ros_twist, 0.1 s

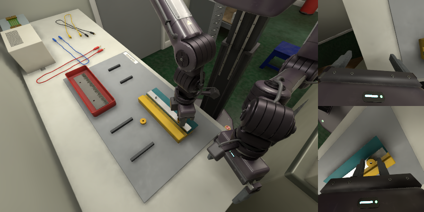R 449 28 57, 1 0 -100, 69 72 0, 35. L 548 235 110, 26 8 -96, -53 -82 -21, 110. Base. Camera 734 173 554, -44 -40 -80, -66 75 -1

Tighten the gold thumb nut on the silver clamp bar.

right_twist: {linear: {x: -0.003, y: 0.003, z: 0.000}, angular: {x: -0.01, y: 0.00, z: 2.16}}
right_gripper: {position: 0.035}
left_twist: {linear: {x: 0.000, y: 0.000, z: 0.000}, angular: {x: 0.00, y: 0.00, z: 0.00}}
left_gripper: {position: 0.110}
cmd_vel: {linear: {x: 0.000, y: 0.000}, angular: {z: 0.00}}
